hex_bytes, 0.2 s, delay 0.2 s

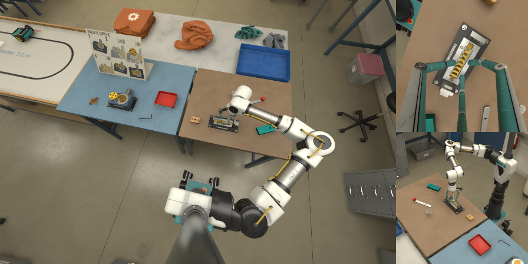R 179 882 427, -14 99 1, 23 2 97, 39, tips 0 -23 200, 20 12 199, -27 16 201. Base. Camera 1782, 0 93 36, 100 0 0

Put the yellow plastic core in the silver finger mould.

6528316C07C5744728CB18007F380080080080081C7F57F7800800800
